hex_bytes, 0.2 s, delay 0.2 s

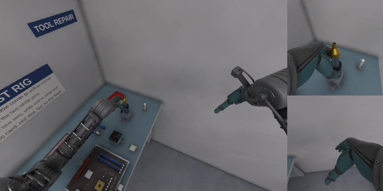R 315 365 283, -24 96 16, 78 9 61, 96, tips 15 -12 123, 21 106 124, 4 106 125, -13 107 122. L -116 606 450, 47 87 15, 33 -1 -95, 27, tips 15 -18 125, 15 -75 126, 7 -45 63, -10 -43 56. Base. Camera 1527, 0 75 67, 100 0 0

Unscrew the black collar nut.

8008008008008008000008008008008008008008008008008008008008077F38045C37FCBD1A927FF7F280080080080080080282980080F82E800800800
